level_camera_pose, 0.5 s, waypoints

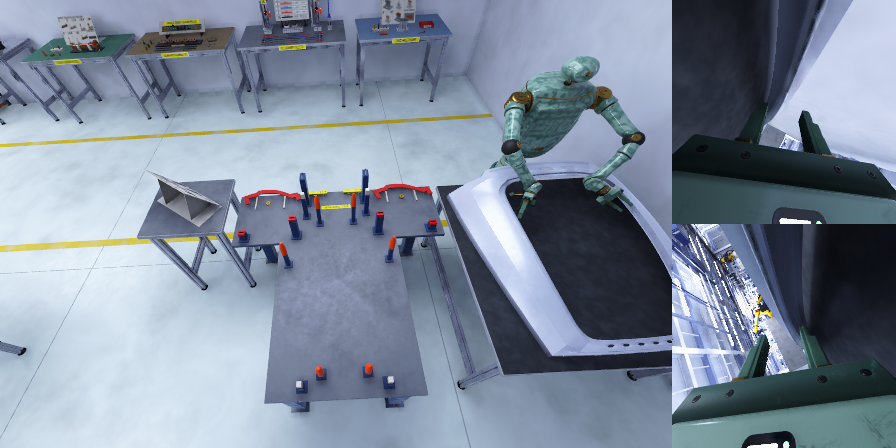R 999 1291 1002, -55 21 -81, 27 96 7, 44. L 1600 1293 1039, 64 23 -74, 29 -96 -4, 44. Base. Camera 1481, -3 80 60, 100 4 0
R750823501445521419527596507044 L900823510564523426529404496044 B500500500

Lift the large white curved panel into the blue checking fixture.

R744827494446522419527596508044 L907828504563523426529405495044
